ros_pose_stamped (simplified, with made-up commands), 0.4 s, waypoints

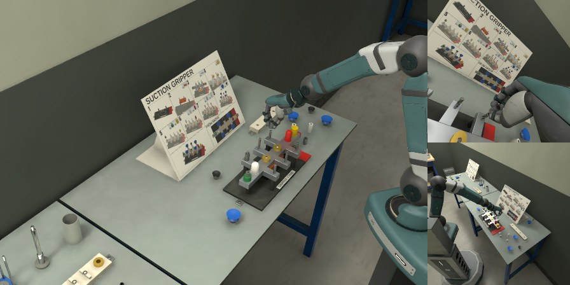R 266 -483 968, 3 -4 -100, 35 -93 5, 6, tips 15 37 124, 24 57 125, 6 57 125. Base. Camera 898 680 1906, -27 -74 -62, -95 31 5
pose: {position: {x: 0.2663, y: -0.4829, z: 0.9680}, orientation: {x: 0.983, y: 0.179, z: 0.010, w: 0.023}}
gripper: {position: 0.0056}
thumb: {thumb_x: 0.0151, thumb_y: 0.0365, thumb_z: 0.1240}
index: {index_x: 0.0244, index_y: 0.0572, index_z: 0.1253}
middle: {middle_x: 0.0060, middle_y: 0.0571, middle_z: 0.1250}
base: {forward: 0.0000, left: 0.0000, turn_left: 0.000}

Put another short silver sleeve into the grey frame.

pose: {position: {x: 0.2652, y: -0.4827, z: 0.9574}, orientation: {x: 0.983, y: 0.180, z: 0.010, w: 0.023}}
gripper: {position: 0.0000}
thumb: {thumb_x: 0.0169, thumb_y: 0.0504, thumb_z: 0.1190}
index: {index_x: 0.0226, index_y: 0.0498, index_z: 0.1228}
middle: {middle_x: 0.0057, middle_y: 0.0508, middle_z: 0.1220}
base: {forward: 0.0001, left: 0.0000, turn_left: 0.001}
